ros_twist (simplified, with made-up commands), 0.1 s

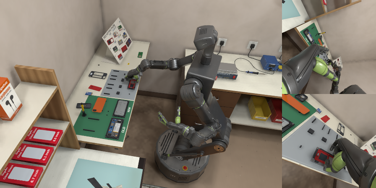R 549 -11 42, 3 3 -100, 98 21 3, 21, tips 17 22 107, 17 73 108, 6 43 74, -10 40 66, -22 39 59. L 119 348 266, 57 -77 28, -81 -49 32, 96, tips 15 12 123, 21 -106 124, 4 -106 125, -13 -107 122, -28 -104 102. Base. Camera -53 1158 1193, 29 -65 -70, -91 -42 2

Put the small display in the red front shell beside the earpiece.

right_twist: {linear: {x: 0.050, y: -0.163, z: 0.038}, angular: {x: 0.41, y: -0.66, z: 0.08}}
right_gripper: {position: 0.024}
right_thumb: {thumb_x: 0.000, thumb_y: 0.000, thumb_z: 0.000}
right_index: {index_x: 0.000, index_y: 0.000, index_z: 0.000}
right_middle: {middle_x: 0.000, middle_y: 0.000, middle_z: 0.000}
right_ring: {ring_x: 0.000, ring_y: 0.000, ring_z: 0.000}
right_little: {little_x: 0.000, little_y: 0.000, little_z: 0.000}
left_twist: {linear: {x: 0.000, y: 0.000, z: 0.000}, angular: {x: 0.00, y: 0.00, z: 0.00}}
left_gripper: {position: 0.096}
left_thumb: {thumb_x: 0.000, thumb_y: 0.000, thumb_z: 0.000}
left_index: {index_x: 0.000, index_y: 0.000, index_z: 0.000}
left_middle: {middle_x: 0.000, middle_y: 0.000, middle_z: 0.000}
left_ring: {ring_x: 0.000, ring_y: 0.000, ring_z: 0.000}
left_little: {little_x: 0.000, little_y: 0.000, little_z: 0.000}
cmd_vel: {linear: {x: 0.000, y: 0.000}, angular: {z: 0.00}}
